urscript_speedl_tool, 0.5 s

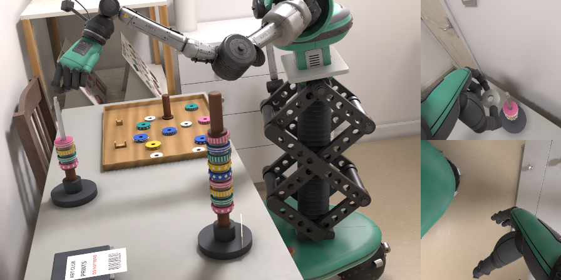R 286 942 2113, 69 70 -18, -59 68 43, 96, tips 15 -12 123, 21 106 124, 4 106 125, -13 107 122, -28 104 102. L -376 404 1233, -34 93 14, 36 -1 93, 20, tips 17 -23 107, 17 -70 108, 6 -45 63, -10 -43 57, -22 -41 51. Base. Camera 1460, -3 41 91, 100 7 0

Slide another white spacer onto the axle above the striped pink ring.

speedl(in_tool([0.000, 0.000, 0.000, 0.00, 0.00, 0.00]), a=5) # right
rq_move(0) # right
set_thumb([0.000, 0.000, 0.000]) # right
set_index([0.000, 0.000, 0.000]) # right
set_middle([0.000, 0.000, 0.000]) # right
set_ring([0.000, 0.000, 0.000]) # right
set_little([0.000, 0.000, 0.000]) # right
speedl(in_tool([0.000, -0.005, 0.000, 0.00, 0.00, 0.00]), a=5) # left
rq_move(214) # left
set_thumb([-0.002, 0.004, 0.001]) # left
set_index([-0.002, -0.005, 0.002]) # left
set_middle([0.000, 0.002, 0.006]) # left
set_ring([0.000, 0.002, 0.004]) # left
set_little([0.001, 0.002, 0.002]) # left
set_base([0.000, 0.000, 0.000])
